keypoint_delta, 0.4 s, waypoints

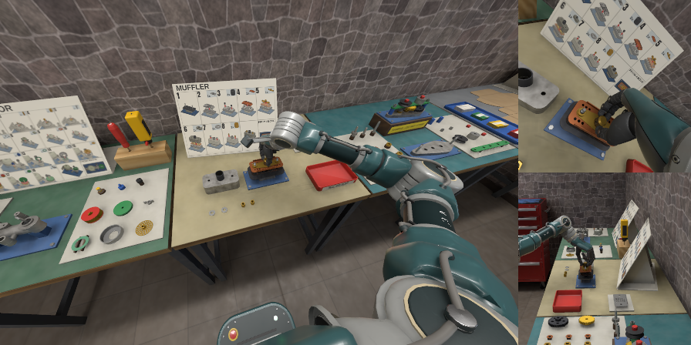R 27 449 455, 0 100 0, -27 0 96, 17, tips 15 30 125, 24 63 125, 6 61 125, -10 40 66, -22 39 60. Base. Head -16 49. Camera 548, 0 75 66, 100 0 0

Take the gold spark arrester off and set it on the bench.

R500500499496500518505500486t500508498i499496500m500496499r500500498l501500497 B500500500 E500500
